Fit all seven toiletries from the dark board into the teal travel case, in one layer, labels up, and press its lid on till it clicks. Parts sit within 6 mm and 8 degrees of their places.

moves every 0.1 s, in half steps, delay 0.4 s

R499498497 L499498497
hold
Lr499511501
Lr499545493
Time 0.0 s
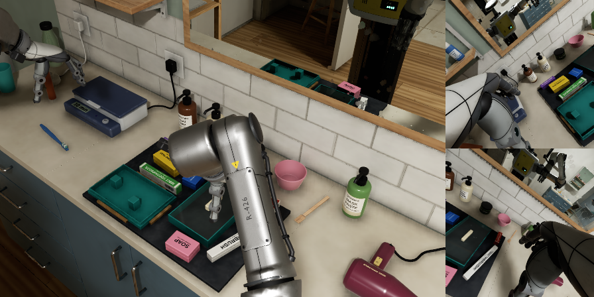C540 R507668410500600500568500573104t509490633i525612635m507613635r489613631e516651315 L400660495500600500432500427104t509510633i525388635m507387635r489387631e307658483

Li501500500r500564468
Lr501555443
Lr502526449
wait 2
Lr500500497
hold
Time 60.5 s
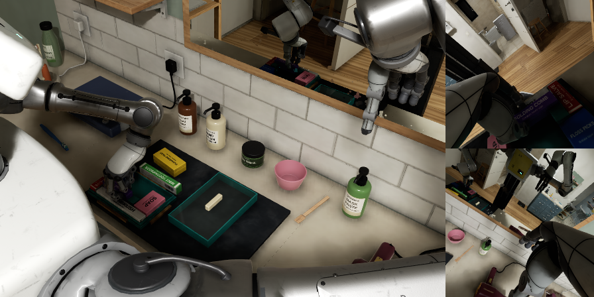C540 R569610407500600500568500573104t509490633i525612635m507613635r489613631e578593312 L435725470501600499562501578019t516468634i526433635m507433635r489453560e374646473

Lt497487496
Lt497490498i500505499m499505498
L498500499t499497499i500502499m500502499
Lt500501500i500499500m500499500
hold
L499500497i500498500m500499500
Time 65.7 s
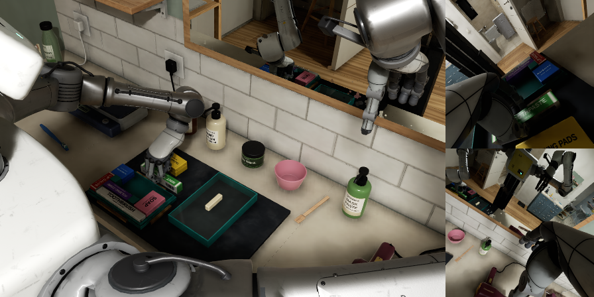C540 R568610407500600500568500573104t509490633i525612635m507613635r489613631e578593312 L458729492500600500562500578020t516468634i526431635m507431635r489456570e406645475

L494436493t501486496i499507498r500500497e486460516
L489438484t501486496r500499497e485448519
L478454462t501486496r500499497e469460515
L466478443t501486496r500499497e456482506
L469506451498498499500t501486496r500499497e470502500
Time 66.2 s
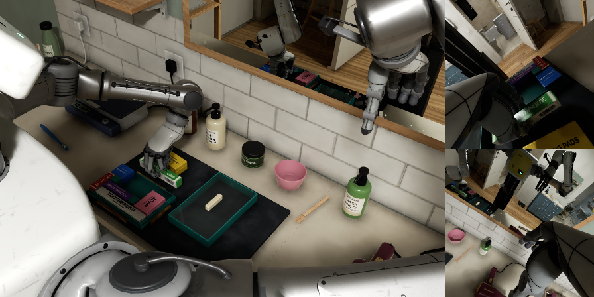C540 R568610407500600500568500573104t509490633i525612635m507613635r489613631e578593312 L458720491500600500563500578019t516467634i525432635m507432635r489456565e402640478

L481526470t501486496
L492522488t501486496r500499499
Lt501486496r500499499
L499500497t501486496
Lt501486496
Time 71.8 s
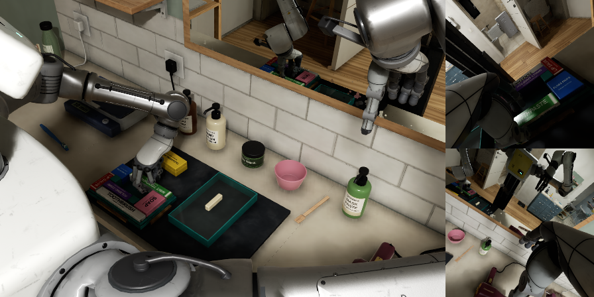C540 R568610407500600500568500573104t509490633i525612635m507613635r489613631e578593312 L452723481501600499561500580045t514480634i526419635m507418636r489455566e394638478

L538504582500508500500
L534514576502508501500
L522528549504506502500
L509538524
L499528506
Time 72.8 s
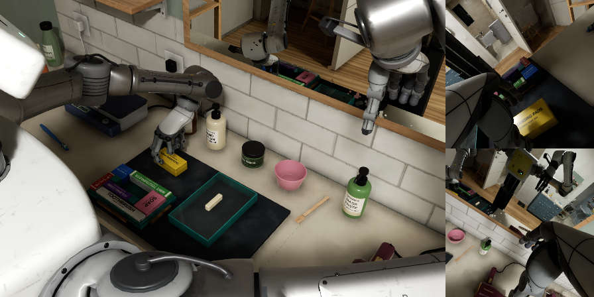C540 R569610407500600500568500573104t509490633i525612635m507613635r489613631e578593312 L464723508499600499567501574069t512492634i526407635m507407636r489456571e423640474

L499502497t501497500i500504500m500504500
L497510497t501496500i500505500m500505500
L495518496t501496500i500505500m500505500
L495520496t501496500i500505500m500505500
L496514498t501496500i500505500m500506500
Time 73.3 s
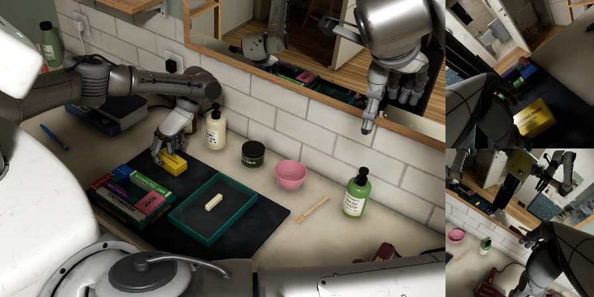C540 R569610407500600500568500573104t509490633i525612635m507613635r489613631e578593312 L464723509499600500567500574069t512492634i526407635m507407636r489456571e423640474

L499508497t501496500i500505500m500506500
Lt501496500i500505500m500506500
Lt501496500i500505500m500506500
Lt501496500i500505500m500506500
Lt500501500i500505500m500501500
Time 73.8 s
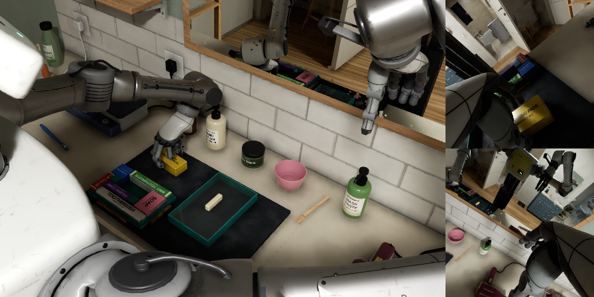C540 R568610407500600500568500573104t509490633i525612635m507613635r489613631e578593312 L464728509499600500567500574054t513486634i526415635m507416636r489456571e426643472

Lt500499500i500501500m500502499
Lt501493499i500502499m500504498r500500499
Lt501486498i499503499m500506498r500500497
Lt501483497i499506499m500507498
L497482497t501484498r500500497e503486503
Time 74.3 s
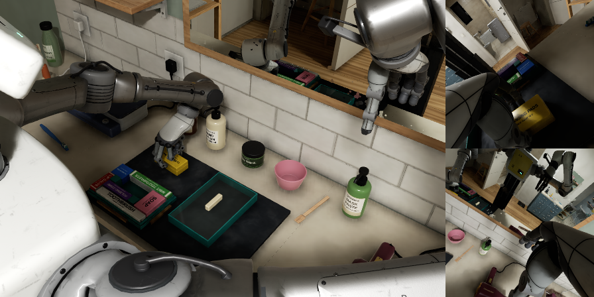C540 R568610407500600500568500573104t509490633i525612635m507613635r489613631e578593312 L464728508499600500567500574047t513484634i526421636m507421636r489456571e426643472

L495456496t501485498i500507499m499508498r500500497
L491438490t501485498r500500497
L483432479t501485498r500500497
L470444460498498499500t501485498i499507499r500499497e434468525
L454462440498496499500t501485498r500499497e421460524
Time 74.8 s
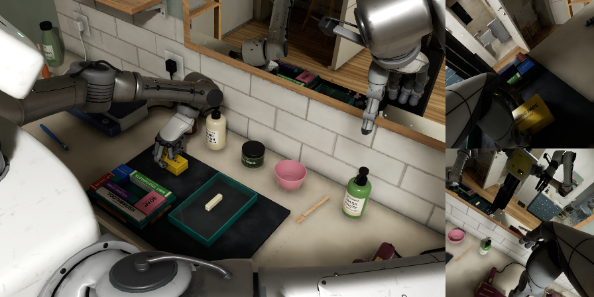C540 R569610407500600500568500573104t509490633i525612635m507613635r489613631e578593312 L464726509499600500567500574044t513481634i525421635m507421635r489456568e423639474

L442480424498494499500t501485498r500499497e415464519
L437492415497494501500t501485498
L437500415496494500500t501485498m500508498r500499498
L443502422496494498500t501485498
L453512438t501485498r500499499
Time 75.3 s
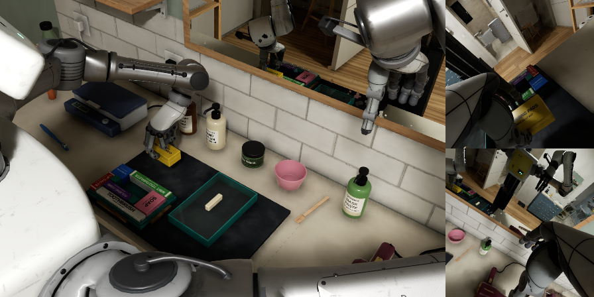C540 R568610407500600500568500573104t509490633i525612635m507613635r489613631e578593312 L457712499500600502566499575044t513482634i525421635m506421635r489455563e401629481

L469526458497498501500t500485498
L484528477497498501500t500485498
L493514490t500485498
Lt500485498
Lt500485497
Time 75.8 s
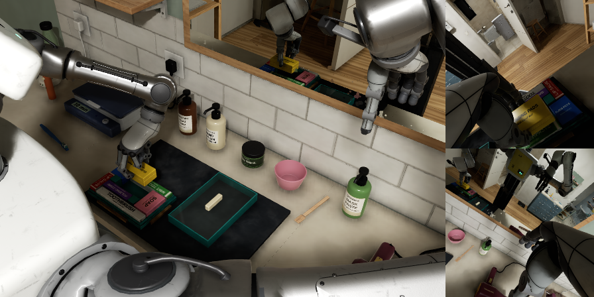C540 R568610407500600500568500573104t509490633i525612635m507613635r489613631e578593312 L442714479501600501563499578044t513482634i525421635m507422635r489454560e384629480

L499496497t500485497
Lt500485497
L499498497501500503500t500485498
L502496495507502510500t500485498
L506496492512504516500t500485498
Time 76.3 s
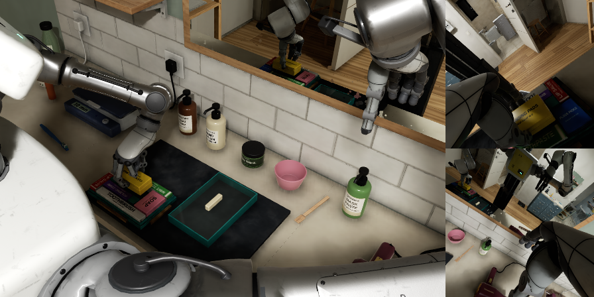C540 R568610407500600500568500573104t509490633i525612635m507613635r489613631e578593312 L441717477500600500562500578044t513482634i525421635m507422635r489454560e383630480

L505504494510502513500t500485498
L502512496t500485498
L500510496t500485498
L499506497t500485498
L495510502495500491500t500485497
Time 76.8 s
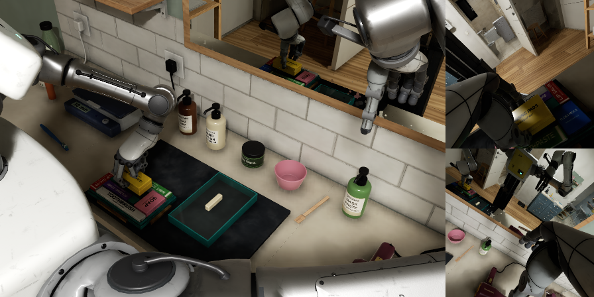C540 R568610407500600500568500573104t509490633i525612635m507613635r489613631e578593312 L442717477492600505564501577044t513482634i525421635m507422635r489454560e388631480

L492516503488500484500t500485497e484502497
L492518503490500487500t500485497
L496516500t500485498
L499508497t500485498
Lt500485498
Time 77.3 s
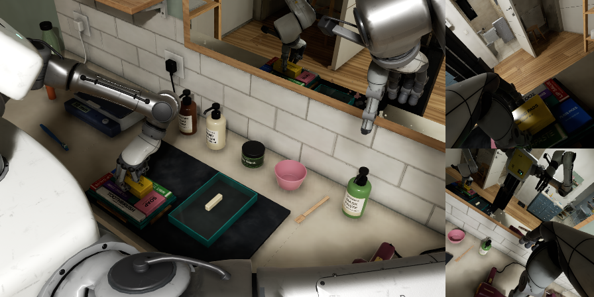C540 R568610407500600500568500573104t509490633i525612635m507613635r489613631e578593312 L441721477495600503563501577044t513482634i525421635m507422635r489454560e386632480

Lt499485498
Lt499485498
Lt500488498i500505499m500506499
L499500497t500496500i500502500m500502500
Lt500501500i500499500m500499500
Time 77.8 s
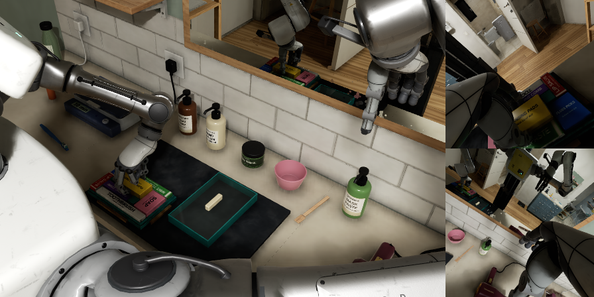C540 R568610407500600500568500573104t509490633i525612635m507613635r489613631e578593312 L441724477499600500563500577044t513482634i525421635m507422635r489454560e386633479

hold
Li500499500m500499500
Lt500501500i500499500m500499500
Lt500502500i500497500m500496500
Lt499506500i500493500m500490500r500501503
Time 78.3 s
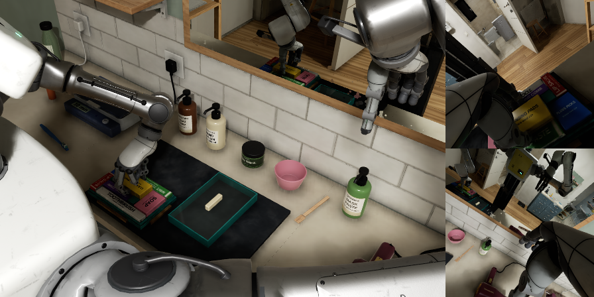C540 R568610407500600500568500573104t509490633i525612635m507613635r489613631e578593312 L441724477499600500563500577047t513484634i526420635m507421636r489454560e386633479

L498492499t499503500m500489500r500502506
L499468497t500501500r500503507
L503446497500496500500t500498500m500499500r500502507
L518448495500484500500m500502500r500501505
L534464489499472497500m500503500
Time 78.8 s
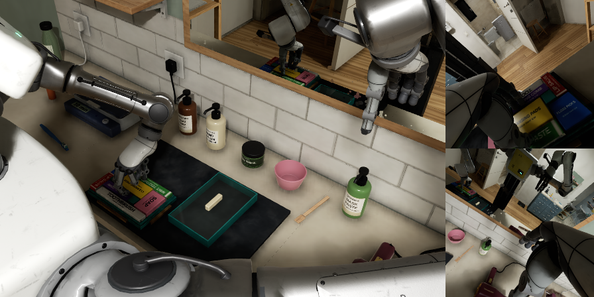C540 R568610407500600500568500573104t509490633i525612635m507613635r489613631e578593312 L441723477499600500563500577059t512488634i526414636m507412636r489455563e386633479

L541482486498466499500r500500502
L545494487500464500500
L545498487500462500500
L545498487500462500500
L544498485501464498500e520508500
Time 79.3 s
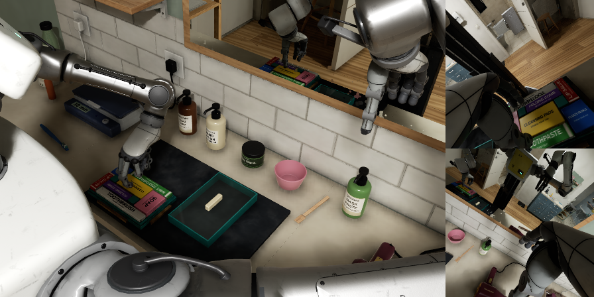C540 R568610407500600500568500573104t509490633i525612635m507613635r489613631e578593312 L447713475500600500548500587058t513486634i526413635m507412635r489457571e385629481

L544498485501462498500e515504500
L545498487501462498500
L545498487499462497500
L546498485499462497500
L546498485501462498500
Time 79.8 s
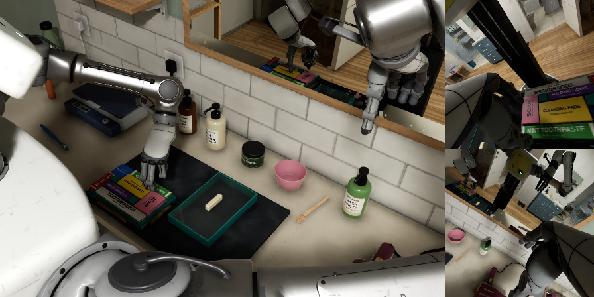C540 R568610407500600500568500573104t509490633i525612635m507613635r489613631e578593312 L460713472499600500515500599058t513486634i526413635m507412635r489457571e389631480

L543498486501462498500
L543498486501462498500
L543498486501464498500
L544500485501464498500e512506499
L546500485501462498500e512504499
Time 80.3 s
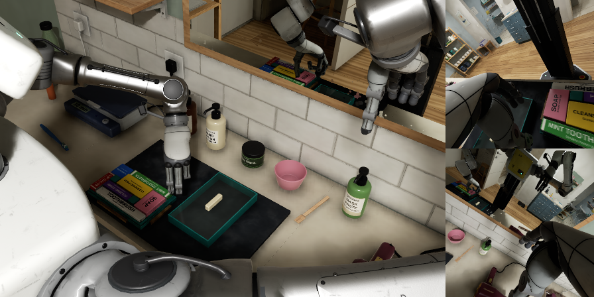C540 R568610407500600500568500573104t509490633i525612635m507613635r489613631e578593312 L473713469499600500479500598058t513486634i526413635m507412635r489457571e391633480

L545498487501462498500e512506499
L543498486501462498500e512508499
L541500486501464498500e512508499
L541504487501466498500
L536510488501468498500
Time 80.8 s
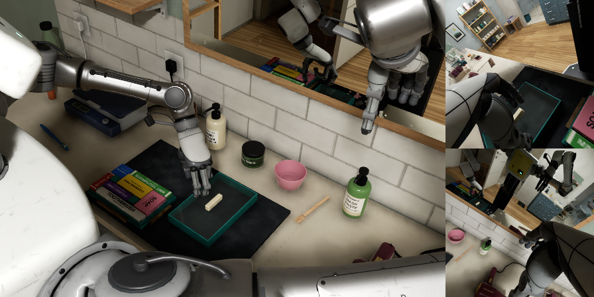C540 R568610407500600500568500573104t509490633i525612635m507613635r489613631e578593312 L486713465499600500446500584058t513486634i526413635m507412635r489457571e394634480

L526526490501478498500
L513538495502488496500
L503530497
L497510497503498499500
hold
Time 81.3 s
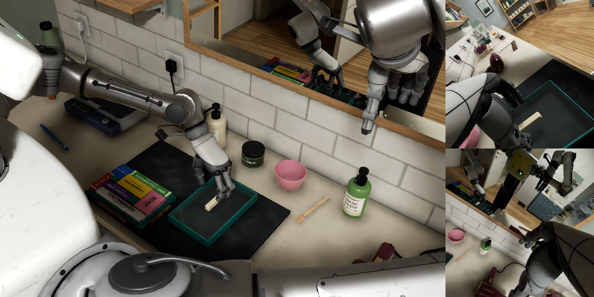C540 R568610407500600500568500573104t509490633i525612635m507613635r489613631e578593312 L497716462499600499424500565058t513486634i526413635m507412635r489457571e397638479

hold
L498500499t500498500i500502500m500502500
Lt501495500i500505500m500505500
L498500499m500505500
L498500499t501495500i500505500m500505500
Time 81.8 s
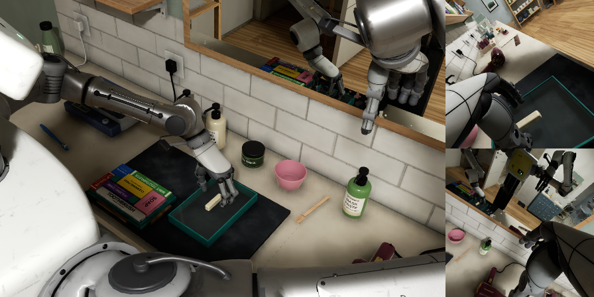C540 R568610407500600500568500573104t509490633i525612635m507613635r489613631e578593312 L497720462500600500422500563058t513486634i526413635m507412635r489457571e397640478

L499502497t501496500i500505500m500505500
L499502497t501496500i500505500m500505500
L498506499t501496500i500505500m500505500
L498510499t501496500i500505500m500505500
L498514499t501496500i500505500m500505500
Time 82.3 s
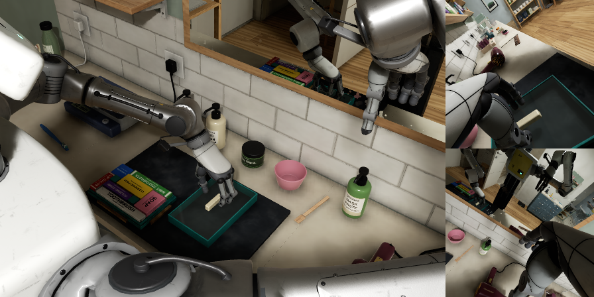C540 R568610407500600500568500573104t509490633i525612635m507613635r489613631e578593312 L497721462500600500422500563045t514480634i526419636m507419635r489457571e397641478

L498516499t501496500i500505500m500505500
L497512497t501496500i500505500m500505500
L497506497t501496500i500505500m500505500
Lt501496500i500506500m500505500
Lt501496500i500506500m500505500
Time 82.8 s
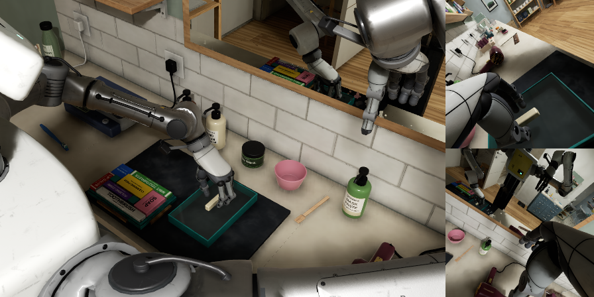C540 R568610407500600500568500573104t509490633i525612635m507613635r489613631e578593312 L497724463500600500422500563031t514474634i526427636m507427636r489457571e398643477

Lt501496500i500506500m500506500
Lt501496500i500506500m500506500
Lt501496500i500501500m500506500
Lt501496500m500506499
Lt500499500i500503499m500501499
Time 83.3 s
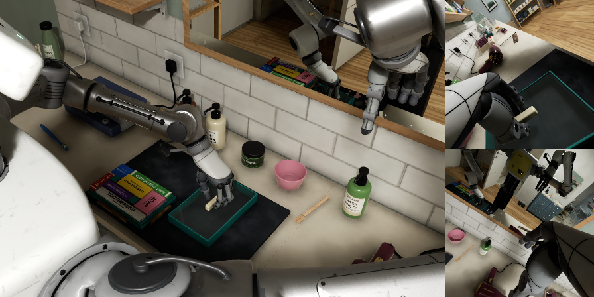C540 R568610407500600500568500573104t509490633i525612635m507613635r489613631e578593312 L497725462500600500422500563017t515468634i526435636m507435636r489457571e398643477

Lt501491497i499507498m500505497r500499499
Lt501484495i498511497m499508496r500500497
L498494499t502479492i498511496m499511495
L499470497t502479493m499510495r500500497
L498446499t502479493i498511496m499510495r500500497
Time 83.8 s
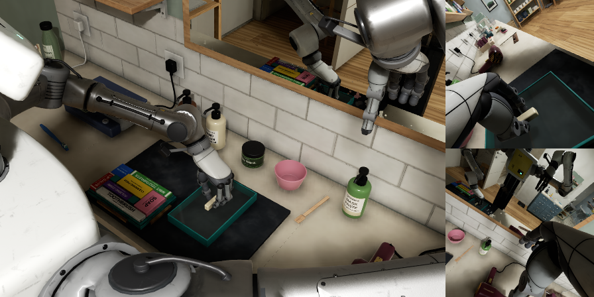C540 R568610407500600500568500573104t509490633i525612635m507613635r489613631e578593312 L497725462500600500422500563011t516466634i526439635m507438636r489457571e398643477

L491432500500494500500t502479493r500500497
L479434502498486499500t502479492r500500497e475462513
L469452506498478499500t502479492r500499497
L459476508500470500500t502479493r500499497
L453492507500466500500t502479493r500499497
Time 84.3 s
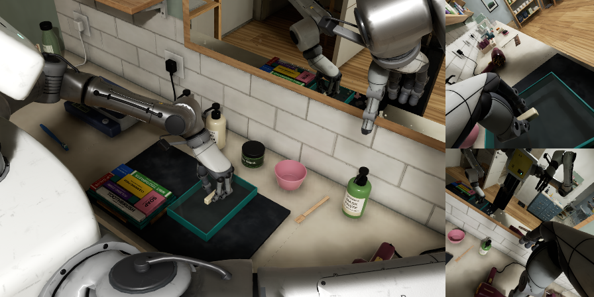C540 R569610407500600500568500573104t509490633i525612635m507613635r489613631e578593312 L497716463500600500421500561009t516465634i526440636m507440635r489457566e395638478

L451496507500464500500t502479493
L453498507500464500500t502479493r500499498
L455498508500464500500t502479493
L453498507500464500500t502479493r500498499
L453498507500464500500t502479493
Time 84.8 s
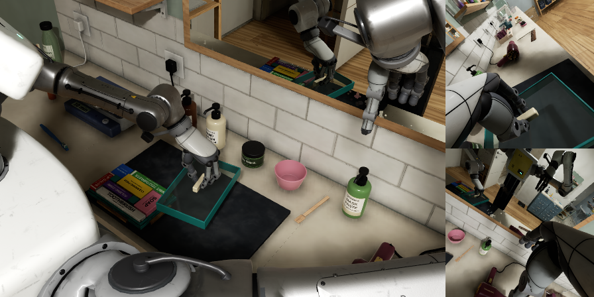C540 R568610407500600500568500573104t509490633i525612635m507613635r489613631e578593312 L486709465500600500407500537009t516465634i526440636m506440635r489455562e379634478

L453500507500464500500t502479493
L453500507500464500500t501479493
L453498507500464500500t501479493
L453498507502464501500t501479493
L453500507502466501500t501479493
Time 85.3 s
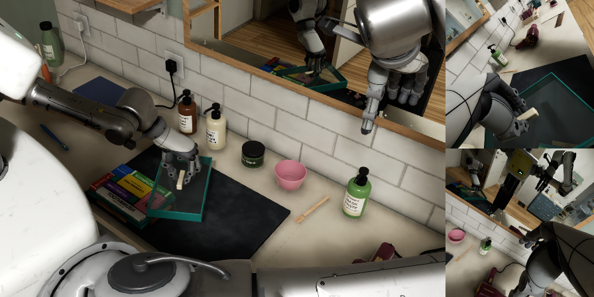C540 R568610407500600500568500573104t509490633i525612635m507613635r489613631e578593312 L474709468500600500400500503009t516465634i526440636m506440635r489453560e363639472

L455500508500466500500t501479493
L455500508500464500500t501479493
L454498506502464501500t501479493
L454498506502464501500t501479493m500510496
L453500507502464501500t501479493
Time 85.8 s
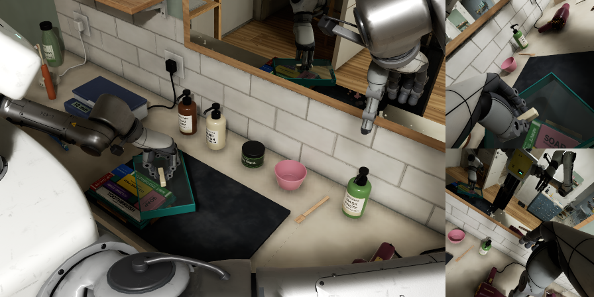C540 R568610407500600500568500573104t509490633i525612635m507613635r489613631e578593312 L461709471500600499405500470009t516465634i526440636m506440635r489453560e349643464

L453500507500464500500t501479492i497512495
L455500508499464502500t501479493m499510495e478504481
L457502507501468503500t501479493
L462506507501472503500t501479493
L472518503502478501500t501479493
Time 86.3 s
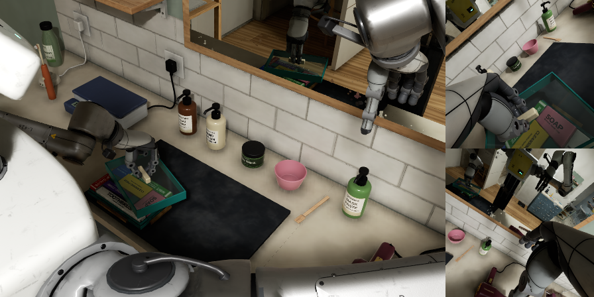C540 R568610407500600500568500573104t509490633i525612635m507613635r489613631e578593312 L448709473501600500421500439009t516465634i526440636m507439636r489453560e339646456

L482528501502486501500t501479492i497511496
L490522498t501479492
L496506498500498500500t501479492
Lt501479493
Lt501479493
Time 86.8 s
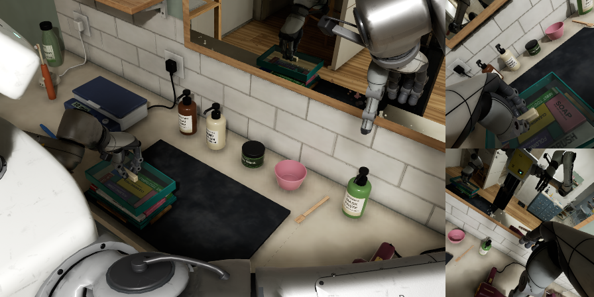C540 R568610407500600500568500573104t509490633i525612635m507613635r489613631e578593312 L440713475500600500437500422009t516465634i526440635m507440636r489453560e335650450

L501498498499500502500t501479493
L504498502497500503500t501479493
L506498505494502504500t501479492
L505506504494502504500t501479492
L500516500497500501500t501479492
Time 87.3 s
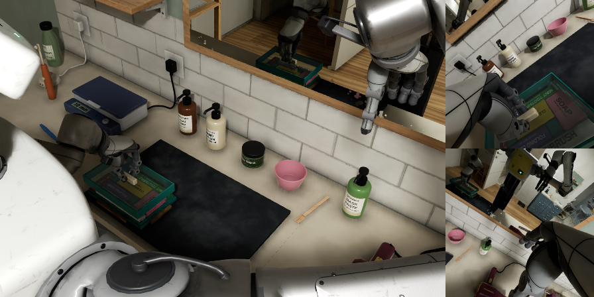C540 R568610407500600500568500573104t509490633i525612635m507613635r489613631e578593312 L439715475500600500438500421009t516465634i526440636m507440636r489453560e335651450

L503514499t501479493
L505510498t501479493
L503508497t501479493
L499508497t501479493
L493506497t501479493
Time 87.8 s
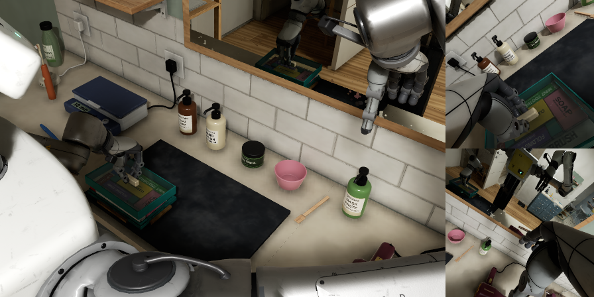C540 R568610407500600500568500573104t509490633i525612635m507613635r489613631e578593312 L440718476498600496438495422009t516464634i526440636m507440636r489453560e337651451

L489502495t501479492
L489502495502500495500t501479492
L493504497504500491500t501479493
L496504498t501480493
L499504497t501480493
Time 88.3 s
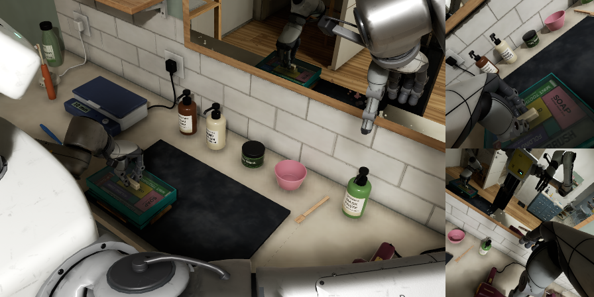C540 R568610407500600500568500573104t509490633i525612635m507613635r489613631e578593312 L440720476498600496438496422009t516465634i526440636m507440636r489453560e337653450

L501502498t501479493
Lt501479493
Lt501479492
Lt501479492
L498500499t501479492
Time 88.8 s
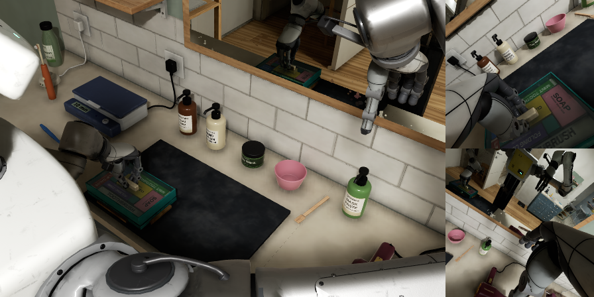C540 R568610407500600500568500573104t509490633i525612635m507613635r489613631e578593312 L440721476502600498438500422009t516465634i526440636m507440636r489453560e335654448

L498506499t501479493
L499512497t501479493
L498516499t501479493
L498522499t501479493
Lt501479493m499508497
Lt502478493m499509496
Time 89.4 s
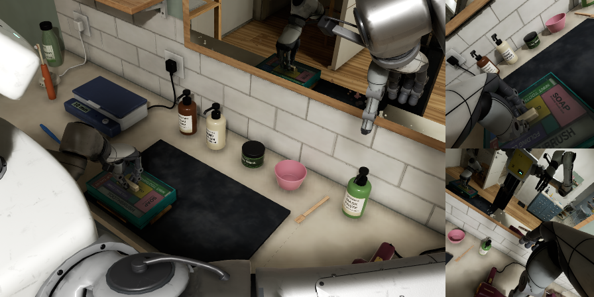C540 R568610407500600500568500573104t509490633i525612635m507613635r489613631e578593312 L440722476502600498438500422009t516465634i525440636m507440635r489453560e336655447

L496510498t502478493e503500503
L496500498t502478493e501494507
L498494499t502478493
L498488499t502478493
L498486499t502478493
